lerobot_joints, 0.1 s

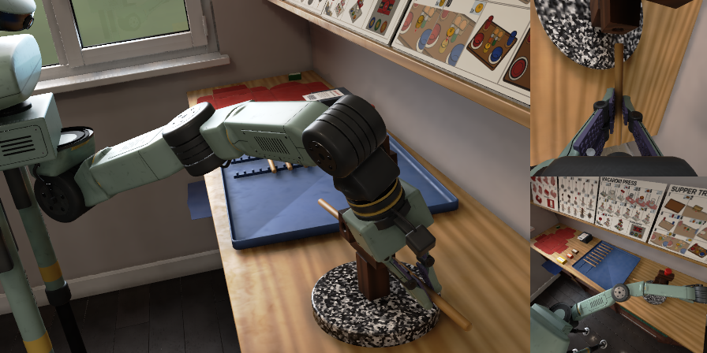R joints 38 111 100 37 91 96 14, 684 -562 121, 38 3 -92, 92 7 38, 10. Torso joints 587. Base. Camera 384 -1121 564, 19 90 -39, 96 -26 -13
{"j1.pos": 38.4, "j2.pos": 111.0, "j3.pos": 100.2, "j4.pos": 36.7, "j5.pos": 91.4, "j6.pos": 96.0, "j7.pos": 13.6, "grip.pos": 9, "t1.pos": 586.9, "forward.pos": 0.0, "left.pos": 0.0, "turn_left.pos": 0.0}

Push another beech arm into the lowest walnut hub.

{"j1.pos": 36.4, "j2.pos": 111.5, "j3.pos": 99.7, "j4.pos": 40.0, "j5.pos": 90.9, "j6.pos": 96.0, "j7.pos": 12.1, "grip.pos": 0, "t1.pos": 586.9, "forward.pos": 0.0, "left.pos": 0.1, "turn_left.pos": 0.0}
